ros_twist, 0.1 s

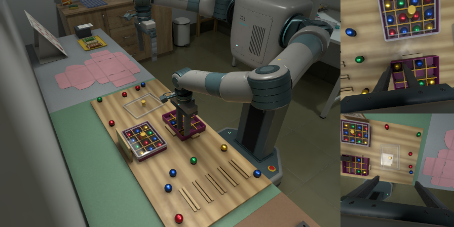R 500 -296 266, 0 0 -100, 0 -100 0, 128. L 535 71 62, 0 0 -100, 0 -100 0, 42. Base. Camera 965 698 791, -39 -66 -64, -85 53 -3

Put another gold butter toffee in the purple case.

right_twist: {linear: {x: 0.000, y: 0.000, z: 0.000}, angular: {x: 0.00, y: 0.00, z: 0.00}}
right_gripper: {position: 0.128}
left_twist: {linear: {x: 0.000, y: 0.012, z: 0.021}, angular: {x: 0.00, y: 0.00, z: 0.00}}
left_gripper: {position: 0.042}
cmd_vel: {linear: {x: 0.000, y: 0.000}, angular: {z: 0.00}}
